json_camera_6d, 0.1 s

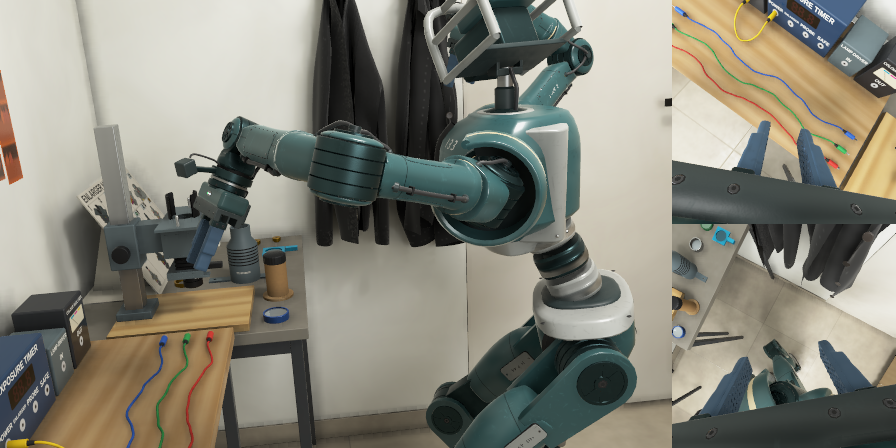R 288 -334 1501, -16 86 48, 71 -24 67, 76. L -222 58 1047, -37 93 2, -47 -21 86, 32. Base. Camera 562, -7 -96 -27
{"right": {"position": [0.288, -0.334, 1.501], "rotation": [-0.688, -0.447, 0.572, 0.708, -0.236, 0.666], "gripper": 0.076}, "left": {"position": [-0.222, 0.058, 1.047], "rotation": [-0.799, -0.309, -0.516, -0.472, -0.210, 0.856], "gripper": 0.032}, "base": [0.000, 0.000, 0.000]}

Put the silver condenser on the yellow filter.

{"right": {"position": [0.289, -0.334, 1.501], "rotation": [-0.687, -0.448, 0.572, 0.708, -0.235, 0.666], "gripper": 0.076}, "left": {"position": [-0.222, 0.057, 1.046], "rotation": [-0.798, -0.311, -0.517, -0.473, -0.209, 0.856], "gripper": 0.032}, "base": [0.007, 0.001, 0.123]}
